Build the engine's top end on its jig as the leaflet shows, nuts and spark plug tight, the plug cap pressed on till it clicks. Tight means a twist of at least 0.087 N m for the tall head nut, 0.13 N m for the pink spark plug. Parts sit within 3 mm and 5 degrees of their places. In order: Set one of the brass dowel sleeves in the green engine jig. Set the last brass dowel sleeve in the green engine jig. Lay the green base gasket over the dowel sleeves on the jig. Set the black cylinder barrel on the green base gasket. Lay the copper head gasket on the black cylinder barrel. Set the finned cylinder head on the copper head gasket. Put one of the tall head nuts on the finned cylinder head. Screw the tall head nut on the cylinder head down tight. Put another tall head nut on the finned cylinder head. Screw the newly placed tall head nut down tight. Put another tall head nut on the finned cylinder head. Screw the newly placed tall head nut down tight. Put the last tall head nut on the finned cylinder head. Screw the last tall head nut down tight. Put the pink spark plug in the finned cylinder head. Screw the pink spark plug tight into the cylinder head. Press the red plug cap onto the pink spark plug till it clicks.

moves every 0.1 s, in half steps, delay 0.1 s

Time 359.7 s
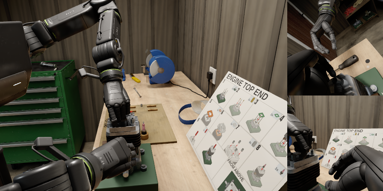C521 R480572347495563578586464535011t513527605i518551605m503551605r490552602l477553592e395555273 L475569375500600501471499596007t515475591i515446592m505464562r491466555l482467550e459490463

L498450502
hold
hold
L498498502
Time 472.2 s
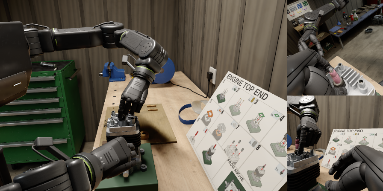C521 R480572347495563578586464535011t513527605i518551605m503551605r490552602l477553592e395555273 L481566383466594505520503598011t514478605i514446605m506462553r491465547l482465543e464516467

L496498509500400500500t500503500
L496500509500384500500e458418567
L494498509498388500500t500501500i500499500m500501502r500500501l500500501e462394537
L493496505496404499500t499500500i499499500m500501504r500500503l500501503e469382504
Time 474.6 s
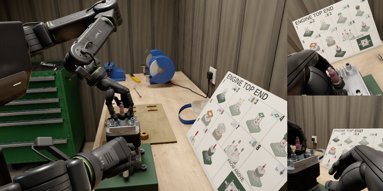C521 R480572347495563578586464535011t513527605i518551605m503551605r490552602l477553592e395555273 L480566384512594468404503474016t513480605i513440605m506463562r491466556l482467550e463497460

L499500504500504500500t500495500i500505500e494482499
L499498504500506500500i500505500e495484505
L499498504500512500500t499495500i500505500e495492515
L502498502500538502500t499496500i500505500
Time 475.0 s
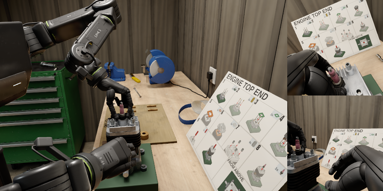C521 R480572347495562578586464535011t513527605i518551605m503551605r490552602l477553592e395555273 L480566384511594467403503477010t513476605i513445606m506463562r491466556l482467550e462494460

L504500503500572502500t500499499i500502499e475502575
L504500503500608502500t501493498i501507498r500500499l500500499
L503500505500626500500t501486496i502513496m500500497r500500497l500500498
L504498503496606499500t501483495i503516495
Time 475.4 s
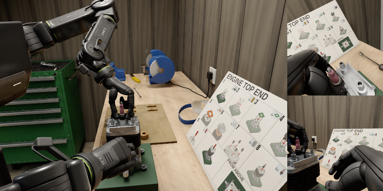C521 R480572348495563578586464535011t513527605i518551605m503551605r490552602l477553592e395555273 L480567384492594468404501527008t514475604i513446605m506463561r491466554l482467549e457494473

L502496502496574499500t500484495r500500498l501500498
L502496500496544499500t499485495i503517494m500500497r500500498l501499498
L500498500498532500500r500500498
L500498500498528500500m500500497r500500498l500500498
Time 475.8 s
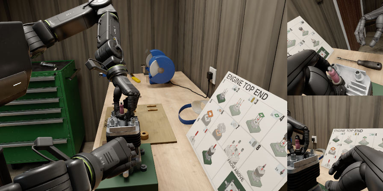C521 R480572347495562578586464535011t513527605i518551605m503551605r490552602l477553592e395555273 L480567384481594471419502559007t514474604i514446605m506463557r492466552l483467546e454490475

L500498500500526500500e494446458
L498498502500526500500m500500498r500500498l500500498e492440449
L500498500500526500500
L498498498498526498500m500500498r500499498e507510497
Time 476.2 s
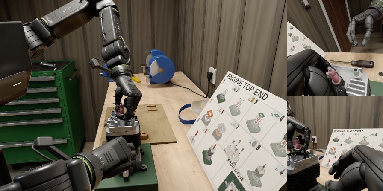C521 R480572347495562578586464535011t513527605i518551605m503551605r490552602l477553592e395555273 L480567384476594474429502571007t513474604i514446605m506463555r492466549l482467544e453482469

L500498498498526498500
L500498502498526498500
L502498500500542500500t502483495i502515495m500499499r500499499l500499499e521630559
L502498498502570500500
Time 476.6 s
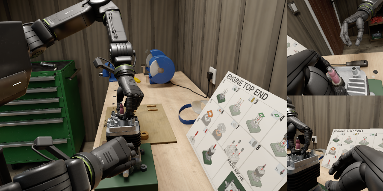C521 R480572348495563578586464535011t513527605i518551605m503551605r490552602l477553592e395555273 L480567383474594478442502581008t514476605i514448605m506462553r492465548l482466544e456493475

L502498498500596502500
L500498498498620502500
L499498496495632503500e546580413
L497496495495604503500
